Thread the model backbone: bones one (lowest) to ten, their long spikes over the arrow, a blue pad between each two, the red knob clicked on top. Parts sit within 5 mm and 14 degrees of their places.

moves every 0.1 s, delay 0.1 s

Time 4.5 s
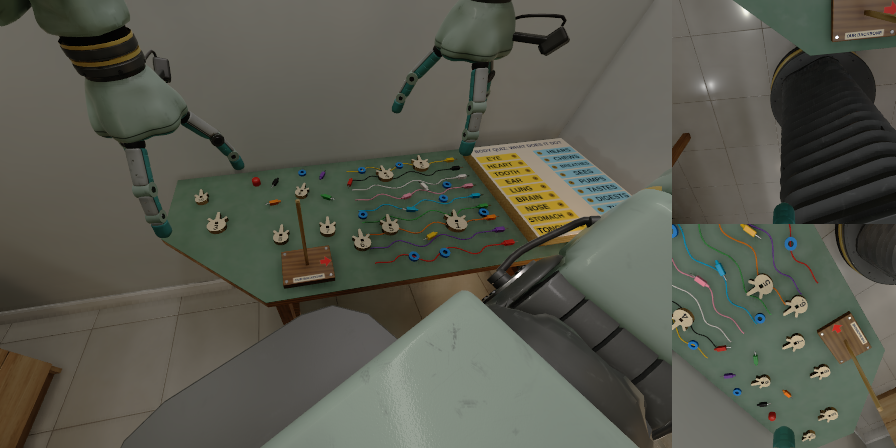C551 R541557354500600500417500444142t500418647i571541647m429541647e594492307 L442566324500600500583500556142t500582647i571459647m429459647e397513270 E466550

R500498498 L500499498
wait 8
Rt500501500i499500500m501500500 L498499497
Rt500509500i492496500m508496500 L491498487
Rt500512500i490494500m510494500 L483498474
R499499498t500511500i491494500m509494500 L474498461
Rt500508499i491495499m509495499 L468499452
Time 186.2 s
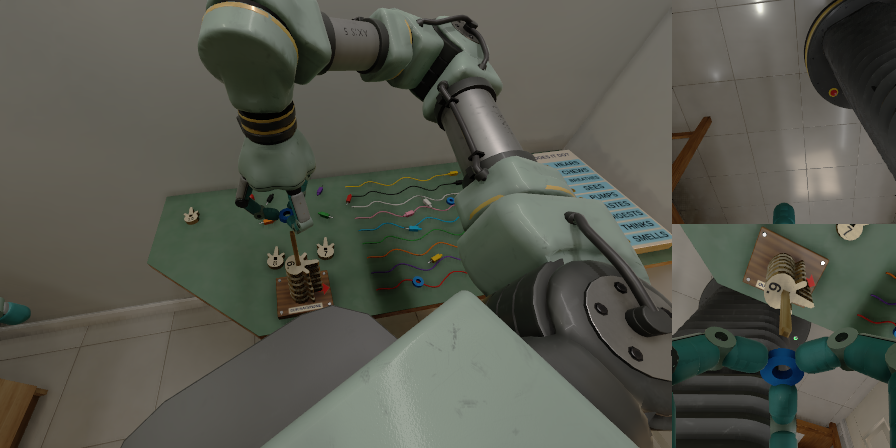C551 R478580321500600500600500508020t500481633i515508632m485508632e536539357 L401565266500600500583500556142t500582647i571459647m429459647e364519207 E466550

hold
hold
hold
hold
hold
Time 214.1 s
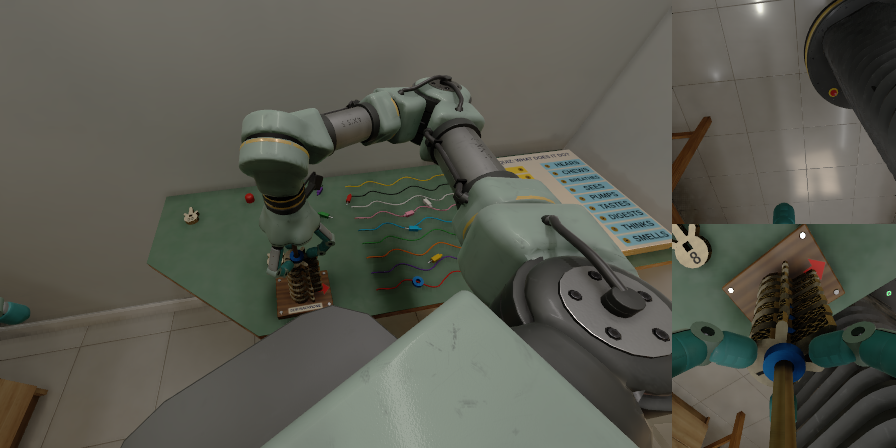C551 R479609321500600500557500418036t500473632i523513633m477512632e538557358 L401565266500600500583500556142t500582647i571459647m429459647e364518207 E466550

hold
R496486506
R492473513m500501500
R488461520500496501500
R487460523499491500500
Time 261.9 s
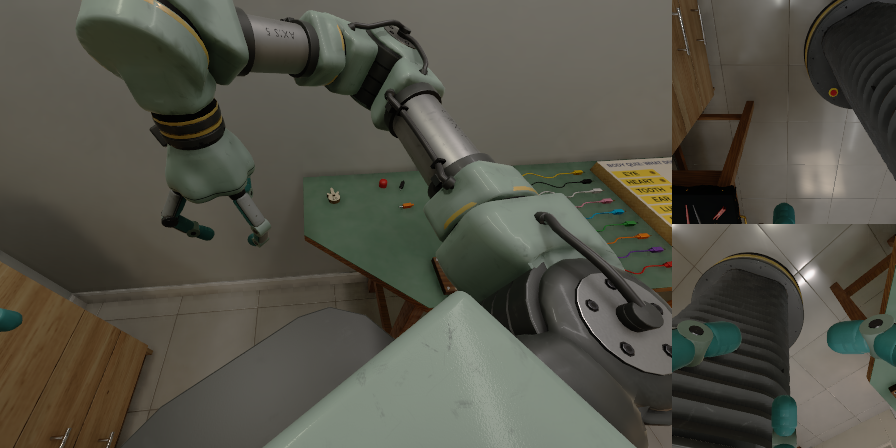C550 R457577312499600500590501544059t500463639i532519639m467519640e508539355 L399565259500600500579500562142t500582647i571459647m429459647e366519198 E462549

E409478
E417480
E444486
hold
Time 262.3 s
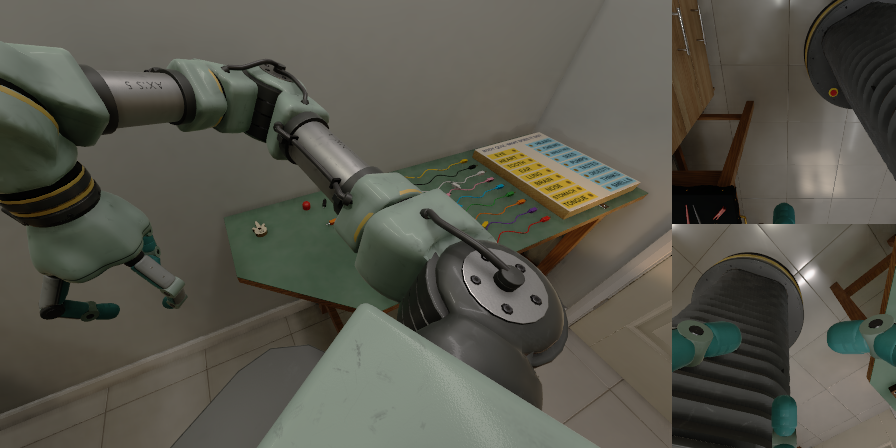C545 R432578293499600500570501571059t500463639i532519639m467519640e466541351 L396567224500600500553500585142t500582647i571459647m429459647e386520156 E442545

L501499500
hold
hold
hold
hold
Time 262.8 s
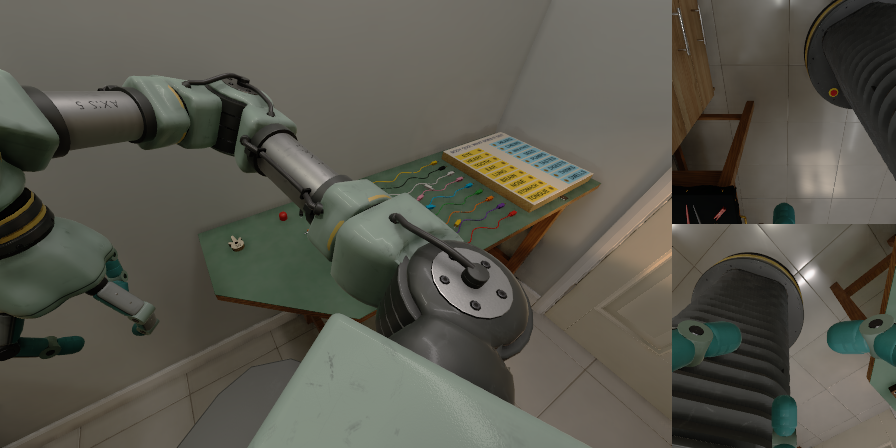C544 R430579290499600500567501574059t500463639i532519639m467519640e462541349 L396567220500600500550500587142t500582647i571459647m429459647e389520151 E440544

R513494508t500502498i496498495m504498495
R526489517500501500500t500510494i494496496m507496495
R540485529t500504499i497498500m503498500
R549485536500502500500t500499500i498499497m501499497
R552488541500502500500t500504498i498499497m502499497
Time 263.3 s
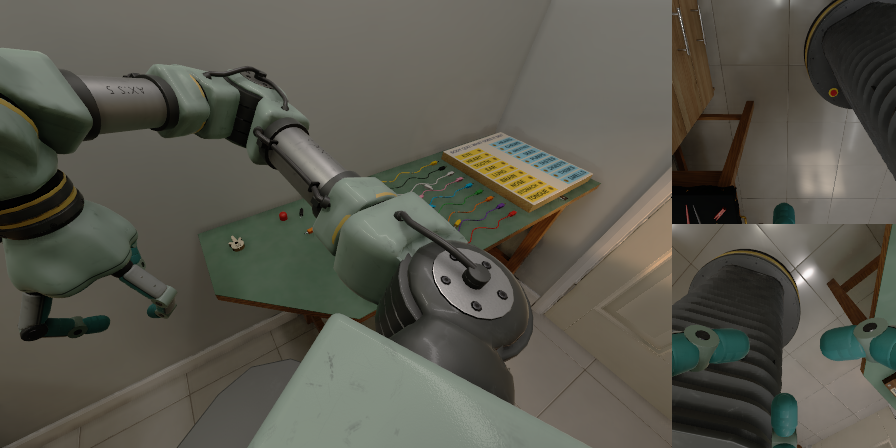C544 R439575297499600500568501573048t500469636i528516636m472516637e473539357 L396567220500600500550500587142t500582647i571459647m429459647e389520151 E440544

R552491542500502500500t500501496m502499496e563501531
R551496543500502499500t500502497i498499499m503498499e568504528
R550499544500502499500t500500499i497498500m503498500e574506524
R550502545500502499500t500502500
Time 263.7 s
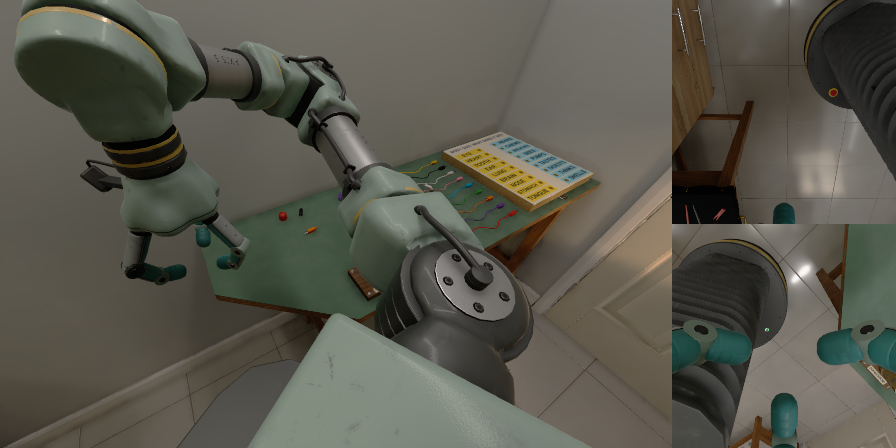C544 R457573313499600500570501571043t500470633i525515633m475515633e498540368 L396567220500600500550500587142t500582647i571459647m429459647e388520151 E440544

R549504545500502500500
R549507545501502499500t500503500
R548509545501502499500
R547512545501502499500
